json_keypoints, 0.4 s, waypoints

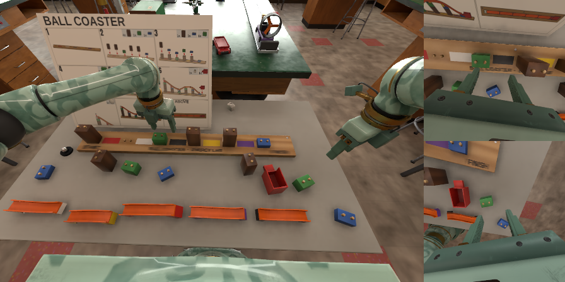R 397 -340 955, -1 -1 -100, 42 -91 0, 50. L 527 182 886, 4 -1 -100, -16 -99 1, 64. Base. Head 1 54. Camera 157 2 1320, 59 1 -81, 2 -100 0
{"right": {"points": [398.3, -339.6, 1074.7, 382.2, -308.9, 954.7, 411.4, -372.0, 954.8]}, "left": {"points": [522.8, 184.0, 1005.6, 520.6, 141.0, 886.0, 534.3, 223.5, 885.4]}, "base": [0.0, 0.0, 0.000], "head": [0.023, 0.944]}

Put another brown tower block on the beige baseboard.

{"right": {"points": [398.2, -339.6, 1074.5, 382.1, -308.9, 954.5, 411.3, -372.0, 954.5]}, "left": {"points": [475.8, 78.8, 1030.5, 464.3, 29.3, 912.5, 518.8, 103.0, 911.9]}}
